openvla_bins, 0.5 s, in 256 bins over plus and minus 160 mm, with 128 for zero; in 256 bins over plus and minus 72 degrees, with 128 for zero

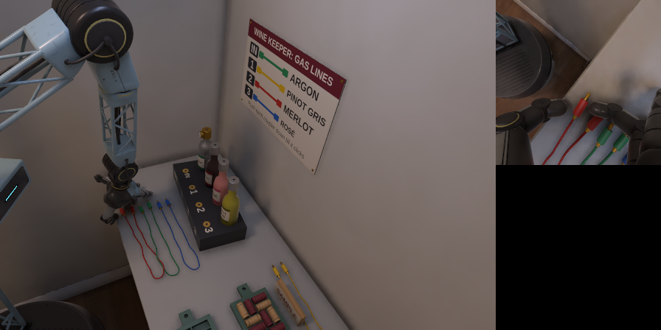R -468 175 1174, -28 63 72, 44 -58 68, 33, tips 0 -30 158, 30 124 158, 0 27 160, -30 123 158. Base. Camera 942, 12 -76 -64

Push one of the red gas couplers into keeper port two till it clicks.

128 130 130 128 128 128 44 128 132 128 128 128 128 128 124 127 128 127 129 128 128 128
